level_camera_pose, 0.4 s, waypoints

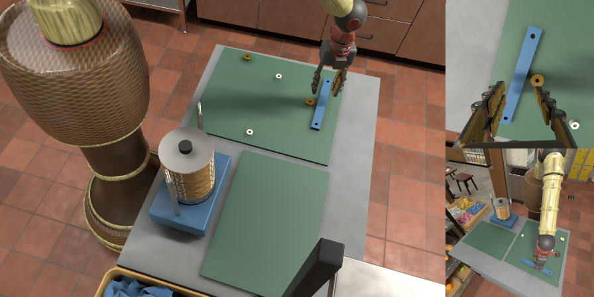R 329 878 799, 0 100 0, -100 0 -1, 52. Base. Camera 959, 0 84 54, 100 0 0
R582720450500600500400500499052 B500500500

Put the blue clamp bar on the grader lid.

R585722452500600500406500534052
